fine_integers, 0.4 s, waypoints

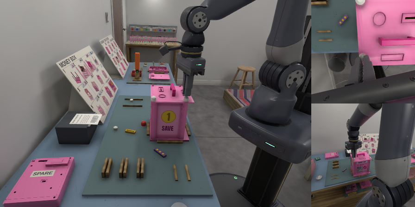R 388 -129 208, 0 0 -100, -27 -96 0, 5. Base. Camera 797 305 443, -49 -75 -44, -84 53 4
38789,-12892,20773,-31098,4251,78,538,0,0,0

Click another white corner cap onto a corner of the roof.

38823,-12870,20240,-31126,4383,88,708,31,14,4
